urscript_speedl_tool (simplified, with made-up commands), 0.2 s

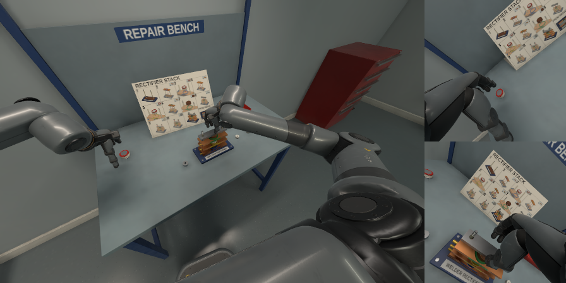R 2 438 498, 0 100 0, -52 0 85, 38, tips 16 19 124, 26 74 125, 6 74 125, -13 40 66. L -364 416 333, 0 100 1, 42 1 -91, 96, tips 17 13 122, 29 -106 123, 6 -107 125, -18 -107 121. Base. Head -19 47. Camera 592, 0 73 68, 100 0 0

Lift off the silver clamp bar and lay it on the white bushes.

right: speedl(in_tool([-0.007, 0.002, 0.088, -0.03, -0.02, 0.00]), a=5)
right: rq_move(178)
right: set_thumb([0.000, 0.010, 0.000])
right: set_index([-0.002, -0.017, 0.000])
right: set_middle([0.000, -0.013, 0.000])
right: set_ring([0.000, 0.000, 0.000])
left: speedl(in_tool([0.000, 0.000, 0.000, 0.00, 0.00, 0.00]), a=5)
left: rq_move(0)
left: set_thumb([0.000, 0.000, 0.000])
left: set_index([0.000, 0.000, 0.000])
left: set_middle([0.000, 0.000, 0.000])
left: set_ring([0.000, 0.000, 0.000])
set_base([0.000, 0.000, 0.00])
set_head([0.00, 0.00])
